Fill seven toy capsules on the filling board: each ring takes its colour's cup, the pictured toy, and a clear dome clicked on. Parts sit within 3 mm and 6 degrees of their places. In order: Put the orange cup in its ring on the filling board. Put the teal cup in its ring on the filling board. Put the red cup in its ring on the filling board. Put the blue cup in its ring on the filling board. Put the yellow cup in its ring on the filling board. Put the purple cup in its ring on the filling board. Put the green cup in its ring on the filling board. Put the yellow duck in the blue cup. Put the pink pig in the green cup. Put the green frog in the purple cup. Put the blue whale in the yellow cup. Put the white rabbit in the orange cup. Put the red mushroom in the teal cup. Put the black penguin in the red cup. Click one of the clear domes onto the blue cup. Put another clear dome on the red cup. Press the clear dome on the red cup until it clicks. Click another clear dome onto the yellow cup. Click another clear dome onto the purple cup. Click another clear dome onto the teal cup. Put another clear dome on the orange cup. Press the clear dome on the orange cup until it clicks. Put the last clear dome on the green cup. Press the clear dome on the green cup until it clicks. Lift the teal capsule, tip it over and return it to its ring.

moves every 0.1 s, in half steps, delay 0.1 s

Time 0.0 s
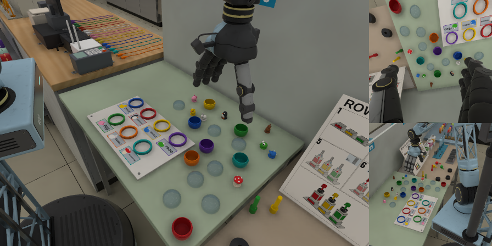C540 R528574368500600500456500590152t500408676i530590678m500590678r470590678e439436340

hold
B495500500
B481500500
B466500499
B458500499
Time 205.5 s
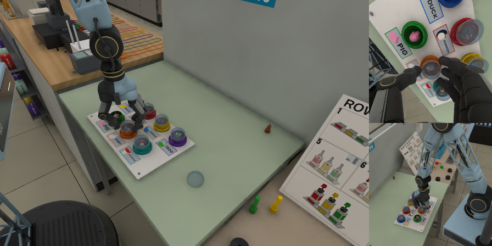C540 R453620392503600501598497520049t500465676i530528677m500537678r470528677e418440379

R506458500501500491500t500491500i500511501m500508500r500511501
R527460506503500489500t500489500i500514501m500510500r500514501
R548472512503500489500t500490500i500513501m500509500r500513501
R554490510t500493500i500509500m500505500
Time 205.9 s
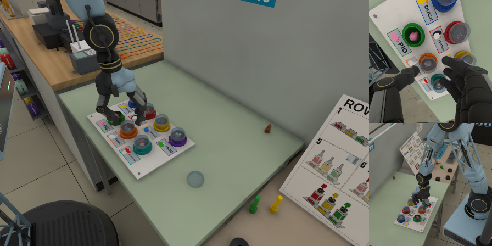C540 R457612393510599502597490520066t500457676i530540678m500546678r470540678e410436377

R545504509m500501500
R527514504m500499500
R511518503m500498500
R501518502
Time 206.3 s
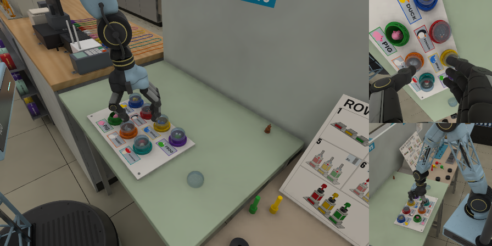C540 R465613395511599502597489520073t500452676i530546678m500548678r470546678e415439378

R500522500
R503524501
R503524501t500498502
R503524501t500497502
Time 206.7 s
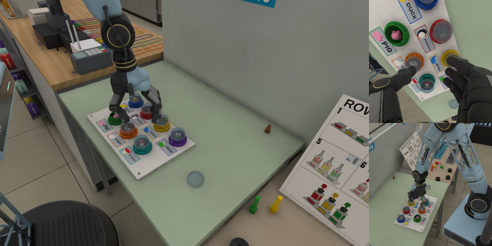C540 R465614395508600502598492521071t500453674i530546678m500547678r470546678e416439378

hold
hold
R501512502t500496503
R501502504
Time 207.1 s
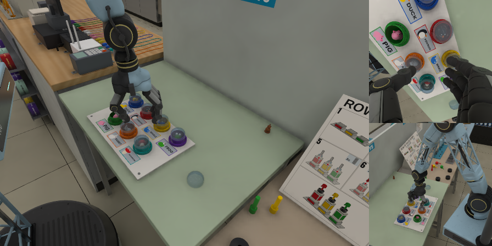C540 R465614395507600502598493521071t500453675i530546678m500547678r470546678e416439378

R501498504
R501494502
R501486502
R502474499t500501500
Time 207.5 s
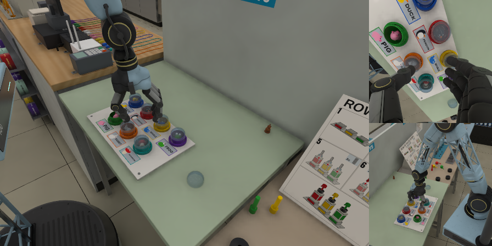C540 R466613395510599502597490520075t500449677i530546678m500547678r470546678e414438378

R512466486t500502499
R527464468500500500500
R547472445499500503500
R563480429499500504500
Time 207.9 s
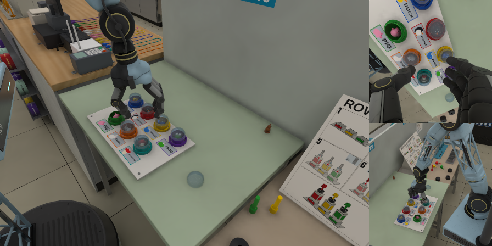C540 R470606391511599502597489521073t500451677i530546678m500547678r470546678e411435371

R571490420499500504500t500500499
R573496420499500504500
R571502420499500503500
R571508420499500503500e551520477
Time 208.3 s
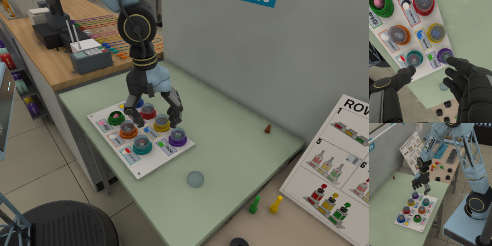C540 R487604372507600502598493521073t500451676i530546678m500547678r470546678e421437362

R571514420499500503500e556526480
R570520423497500503500e561530474
R568530423497500503500e566536470
R565538428499500503500e566542470
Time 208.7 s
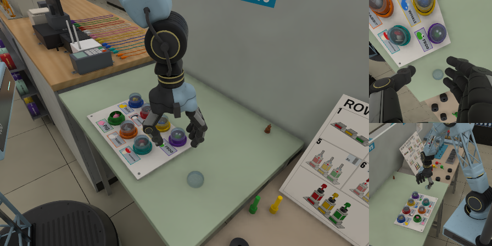C540 R501607357504600501598495521073t500451676i530546678m500547678r470546678e434444357

R551544443e562542476
R535546459500500500500
R519540475
R511532488
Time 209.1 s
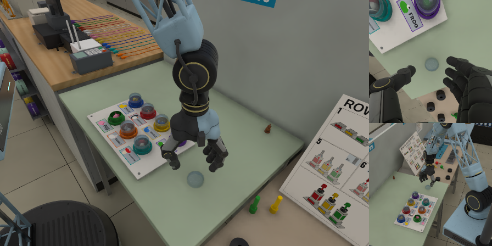C540 R511617346503600501598497521073t500451676i530546678m500547678r470546678e446452352

R503520497
R500510500
R498504501
hold
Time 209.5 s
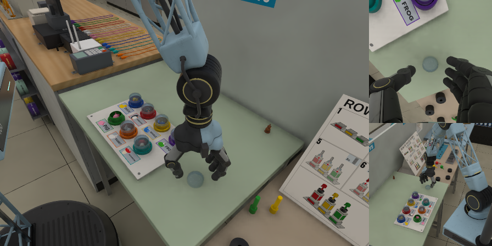C540 R511621344503600501598497521073t500451676i530546678m500547678r470546678e448454352

hold
hold
R500518500t500504500i500496500m500496500r500496500
R500536500t500507500i500493500m500493500r500493500
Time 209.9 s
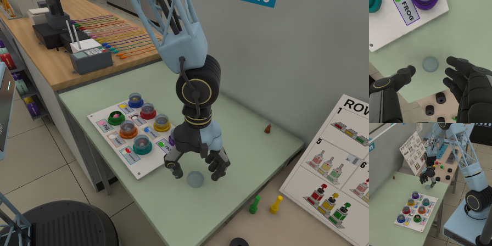C540 R511622345503600501598497521072t500451676i530546678m500546678r470545678e449454352

R500540500t500510500i500490500m500490500r500490500
R499528498t500511500i500489500m500489500r500489500
R497518499t500512500i500488500m500488500r500488500
R500510500t500512500i500489500m500489500r500494500
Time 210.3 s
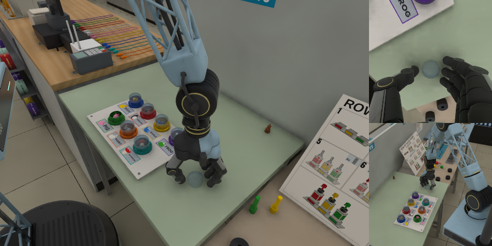C540 R511629345503600501598497521048t500463676i530534678m500534678r470533678e453459351

Rt500501500i500495500m500499500r500494500
Rt500501500i500500499m500498499r500499500
Rt500503499i500501499m500496498r500498499
Rt500507498i500499499m500494498r500498499
Rt500508498i500498500m500494499r500497499
Ri500497500m500493499
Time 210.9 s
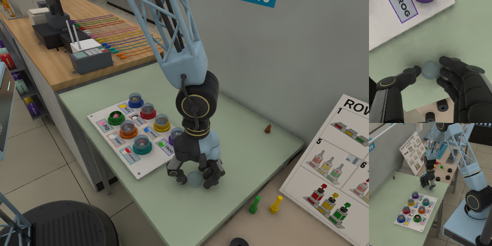C540 R511629345503600501598497521044t500466675i530527677m500534678r470526677e454459351

hold
R500496500m500492499r500498500
R500486500i500499500
R495468504t500506499m500491499
R487454511
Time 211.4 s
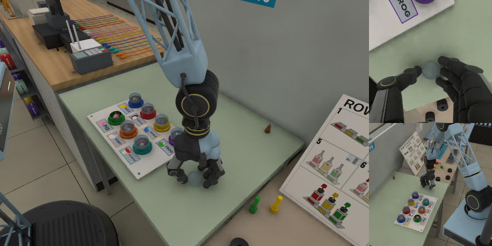C540 R511626345503600501598497521044t500467675i530526677m500534679r470525677e451456351

R469448527
R453448545
R439454558t500507499i500499500m500490498r500499500
R431464565
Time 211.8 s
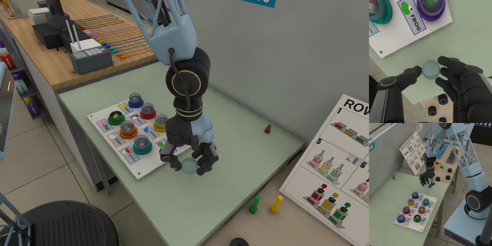C540 R503616352504600501598496521043t500467675i530526677m500534679r470525677e439447356

R427474566
R425478568
R425482568
R425488568
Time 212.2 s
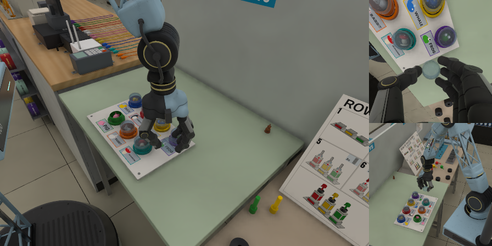C540 R485610368504600501598496521043t500468676i530525677m500534679r470524677e426440364

R425492568i500499500m500489498r500499500
R425492568
R424494569
R424498569
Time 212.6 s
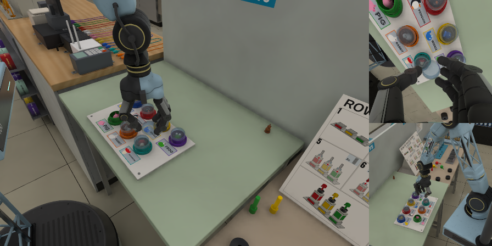C540 R471608381504600501598496521043t500468676i530524677m500534679r470523677e415436371

R424502569
R425504568
R425506568
R427510568
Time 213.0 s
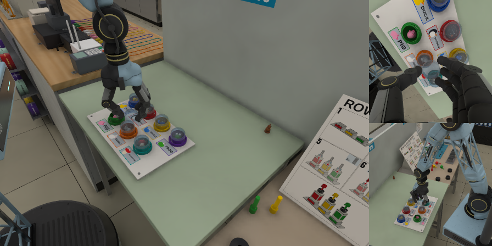C540 R452609398504600500598496521043t500468676i530524677m500534679r470523677e406435378

R437514558
R450516546
R466518530
R479518519
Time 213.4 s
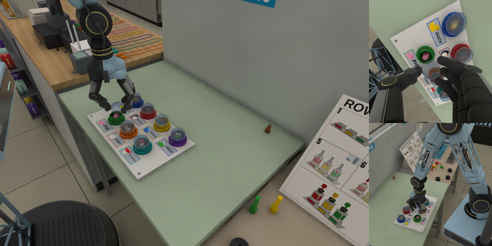C540 R441613408504600500598496521043t500468676i530524677m500534679r470523677e401436386

R489514510
R495508504
hold
hold
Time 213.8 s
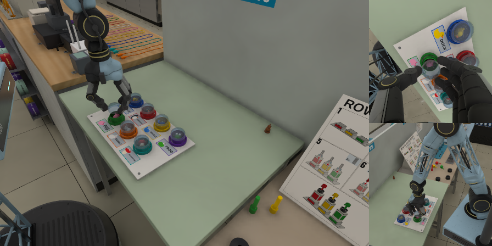C540 R439615409503600501598497521043t500467676i530524677m500534679r470523677e402437388

hold
R498512501
R496522501
R496522501
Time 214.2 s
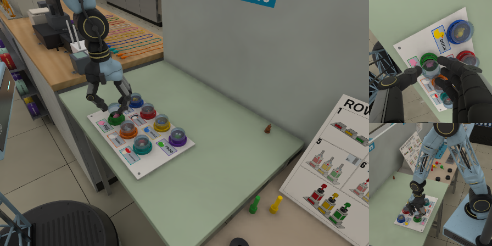C540 R439616410503600501598497521044t500467676i530524677m500534680r470523677e405439389

R498516501
R500512500
R500512500
R500508500
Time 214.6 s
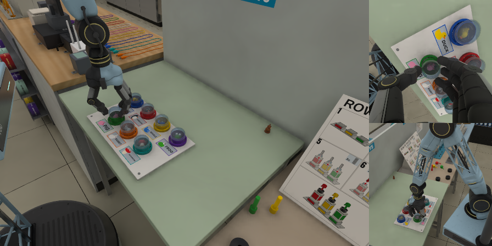C540 R439620410503600501598497521044t500467676i530524677m500535680r470523677e407441391

R500504500
R500502500
hold
hold
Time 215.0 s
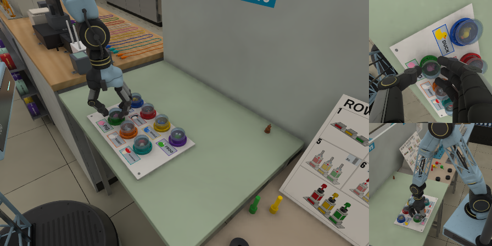C540 R439621410503600501598497521045t500467676i530524677m500535680r470523677e408441392

Rt500504499m500494499
Rt500499500m500499500
Ri500501500m500501500r500501500
Rt500499500
Rt500499500i500502500m500501500r500502500
Rt500499500i500502500m500501500r500502500
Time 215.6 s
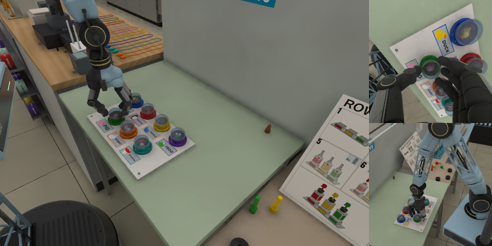C540 R439621410503600501598497521048t500465676i530525677m500536680r470524677e408441392

Rt500495500i500506500m500505500r500506500
Rt500491500i500512501m500507499r500513501
Rt500489500i500515501m500508499r500516501
Rt500489500i500515501m500508499r500516501
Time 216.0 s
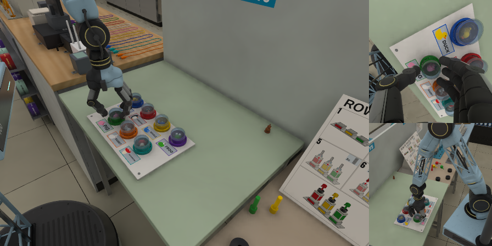C540 R439621410503600501598497521058t500460676i530533678m500542679r470532678e408441392

Ri500511500r500511500
Rt500496500m500502500
hold
Rm500499500
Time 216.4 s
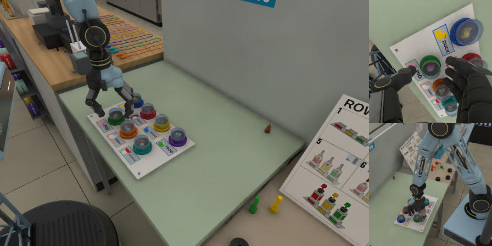C540 R439621410503600501598497521072t500452676i530546678m500547679r470546678e408441392

R500498500
hold
R499494498
R499490498
R500480500499500498500
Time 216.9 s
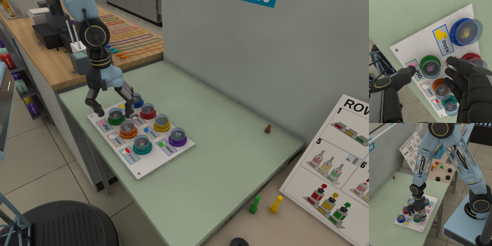C540 R439620410503600501598497521072t500452676i530546678m500547679r470546678e407440391

R503468501500500494500
R518462503503502491500
R540466506503500489500
R554480510501500489500
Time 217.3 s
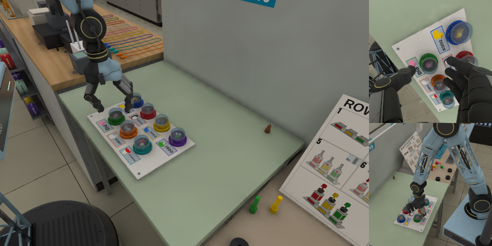C540 R443612410509600502597490521072t500452676i530546678m500547679r470546678e399436388

R550496511
R536510507
R518518503
R505518503
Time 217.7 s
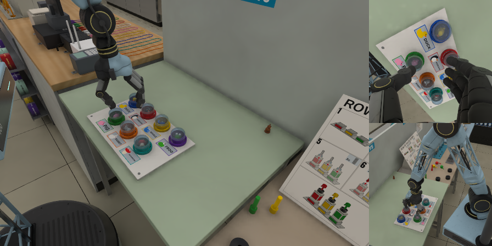C540 R451613412511599502597488520072t500451676i530546678m500547679r470546678e403438390

R500520500
R502524499
R503526501
R502526499
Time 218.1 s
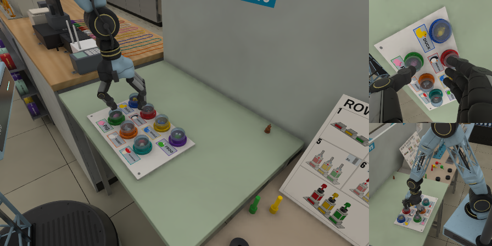C540 R451614412509600502597491521071t500452675i530546678m500547679r470546678e405439390

hold
Rt500498502
hold
Rt500497502
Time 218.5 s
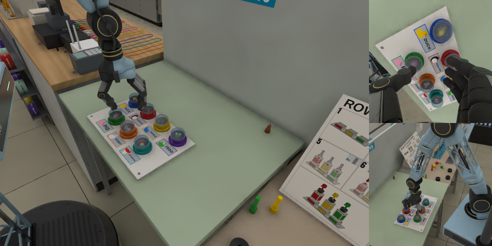C540 R451614412507600501598493521071t500453675i530546678m500547679r470546678e406439389

R503518501
R503508501
R500500500t500497502
R500496500t500498502
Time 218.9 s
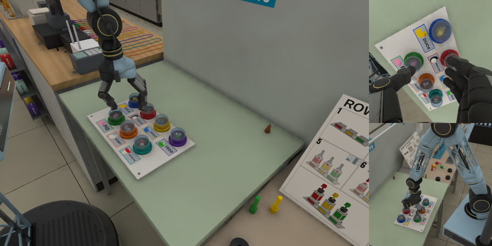C540 R451614412509600502597491520073t500450676i530546678m500547679r470546678e404439389

R500490500502500493500
R498480501t500500501
R497466499t500502499
R499450498
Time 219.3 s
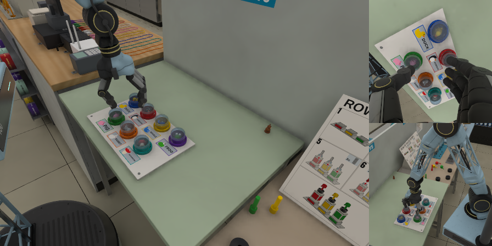C540 R451608412511599503597488521073t500450677i530546678m500547679r470546678e400436387

R502444499
R500446500
R500458500
R500474500
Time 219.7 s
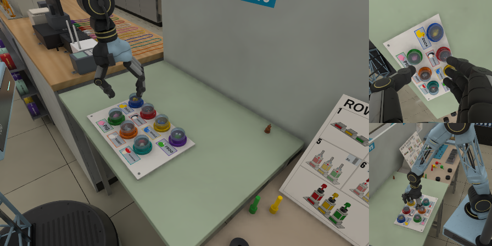C540 R451597412512599503597488520072t500451676i530546678m500547679r470546678e391431379

R500488500
hold
hold
hold
R505492490
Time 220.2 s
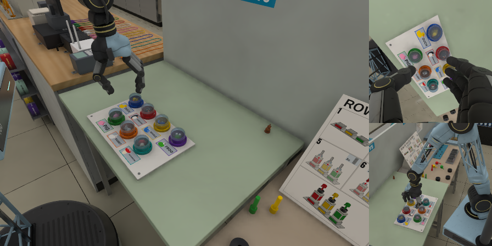C540 R451596412512599502597488520072t500451676i530546678m500547679r470546678e390430378

R512482477501502502500
R522482457499504504500
R531490440497506505500
R535502428497506505500
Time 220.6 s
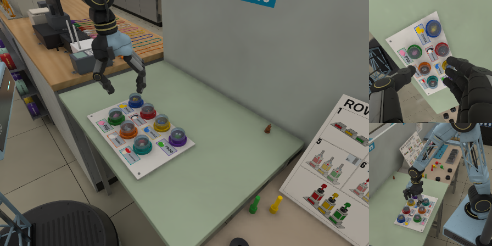C540 R454593405510599502598490519072t500451676i530546678m500547679r470546678e391429373

R537510421500506506500
R539522420500504506500
R537532425499504504500
R531546435497506503500
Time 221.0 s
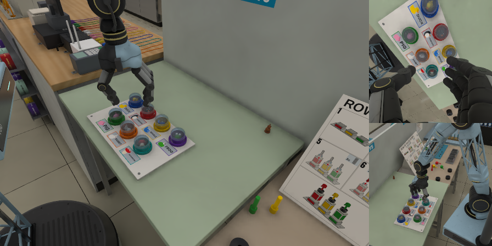C540 R463597389505600502599495515072t500451676i530546678m500547679r470546678e401431370

R528556443497504503500e569530518
R521560460499502503500e569532518
R513554475
R504542486500502500500
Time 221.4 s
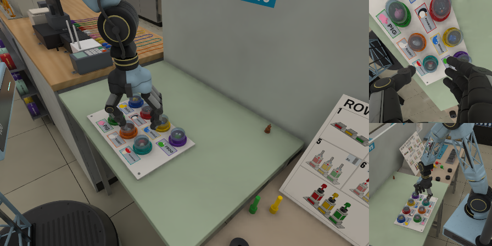C540 R468609378503600500599497512072t500451676i530546678m500547679r470546678e415437373

R500530494
R501518497
R500510500
hold
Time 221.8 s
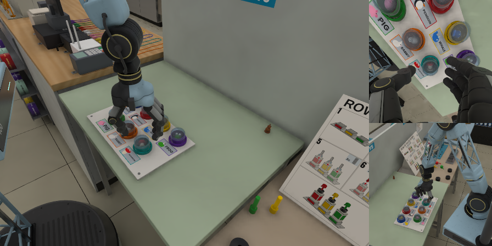C540 R468615377503600500599497512072t500451676i530546678m500547679r470546678e420439373

hold
hold
R501522502t500503500i500497500m500496500r500496500
R501542502t500507500i500493500m500493500r500493500
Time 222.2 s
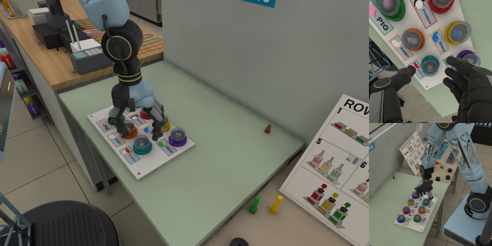C540 R468618377503600500599497512070t500452676i530545678m500545679r470544678e422440374

R501546502t500510500i500490500m500490500r500490500
R498536501t500512500i500489500m500489500r500489500
R498522501t500512500i500488500m500488500r500488500
R500512500t500513500i500488500m500488500r500489500
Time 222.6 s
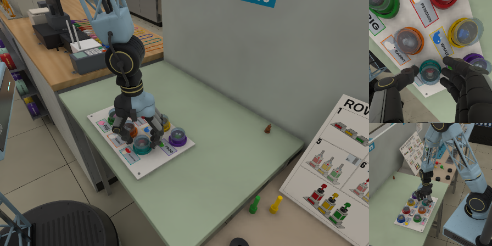C540 R468624377503600500599497512048t500463676i530534678m500534679r470533678e430445375

R500504500t500504499i500498500m500497499r500498500
Rt500505498i500500499m500497498r500499499
Rt500508497i500500499m500494498r500498499
Rt500505498i500500499m500495498r500498499
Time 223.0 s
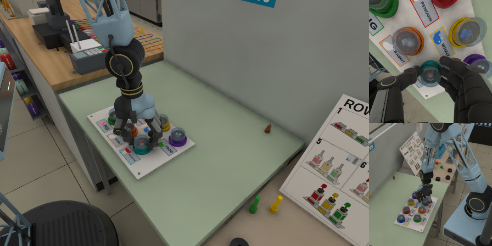C540 R468625377503600500599497512042t500468675i530529677m500532678r470530678e431446375

Rt500505499i500499500m500494499
Rt500506499r500497499
Rt500507498i500499500m500493499
R500498500
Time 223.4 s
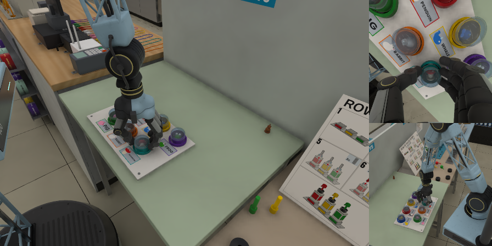C540 R468625377503600501599497512041t500468675i530529677m500532678r470530678e431446375

R500494500t500508498i500497499m500491498r500495499
R500488500i500497500
R500484500
R500480500
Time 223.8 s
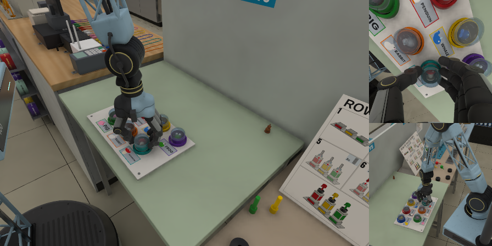C540 R468623377503600501599497512041t500468675i530526677m500532678r470530678e428444374

R500476500
R500472500509500501500
R502470499518502503500e492478437
R503470495520504504500e494480430
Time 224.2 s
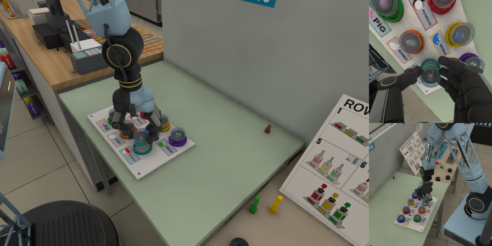C540 R469616377502600508599497510041t500468675i530526677m500532678r470530678e425440368

R502470499521504501500e494482428
R503470501521502501500e492486431
R504468501526502502500e491488434
R505462503530504503500e488488437
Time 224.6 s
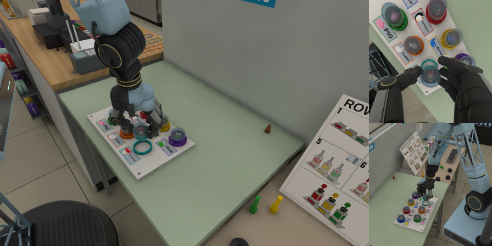C540 R469610378501597523600497508041t500468675i530526677m500532678r470530678e423437354

R506456504535504503500e487490441
R508454506535504503500
R511454509537506503500
R509454510537506503500
